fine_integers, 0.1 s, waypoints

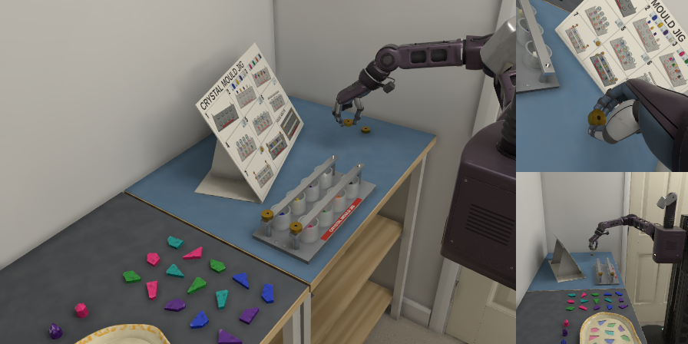R 543 -285 108, 0 -1 -100, 78 62 0, 20, tips 13 22 104, 20 55 105, 6 54 105, -9 35 47, -18 35 42. Base. Camera -94 720 759, 58 -58 -57, -73 -68 -6
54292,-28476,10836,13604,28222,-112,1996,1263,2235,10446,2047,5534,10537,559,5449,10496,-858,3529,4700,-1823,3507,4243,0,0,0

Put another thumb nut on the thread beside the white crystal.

52183,-21543,10876,11895,29101,-50,539,1342,3489,10077,1918,4756,10333,518,4954,10320,-839,3509,4726,-1770,3424,4298,-7,10,-1
